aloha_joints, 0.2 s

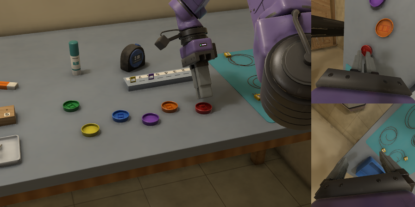R joints 112 -2 61 54 96 97 -162, 587 16 140, 0 0 -100, 0 100 0, 94. L joints 124 16 -24 77 44 -98 -62, 432 425 41, -46 -33 -82, 67 47 -57, 13. Torso joints 632. Camera -418 293 537, 82 24 -52, 28 -96 0
[2.168, 0.287, -0.418, 1.347, 0.767, -1.711, -1.077, 0.14, 1.956, -0.026, 1.066, 0.950, 1.670, 1.700, -2.833, 1.00, 0.632]

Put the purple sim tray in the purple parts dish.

[2.224, 0.284, -0.463, 1.322, 0.748, -1.683, -1.104, 0.20, 1.957, -0.026, 1.066, 0.950, 1.670, 1.701, -2.833, 1.00, 0.632]
